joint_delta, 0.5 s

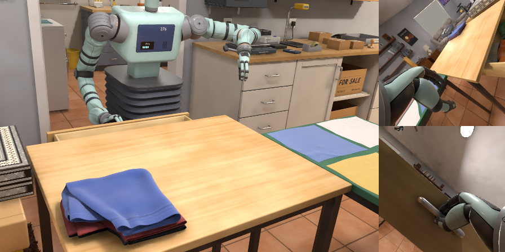R joints -29 9 -5 107 -18 33 12, 342 -250 712, 84 14 -52, 53 1 85, 0, tips 12 33 103, 18 39 102, 4 41 101. L joints 39 82 -25 130 77 -60 51, 486 233 943, 18 -10 -98, -86 46 -21, 44, tips 12 -11 104, 18 -67 105, 3 -67 105. Torso joints 191. Base. Camera 1656 -754 1311, -79 50 -37, 51 86 6

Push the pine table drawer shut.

R560503506486515446521500t503526487i498489494m500499500 L497501501500499502499501t500500500i500500500m500500500 B500500500
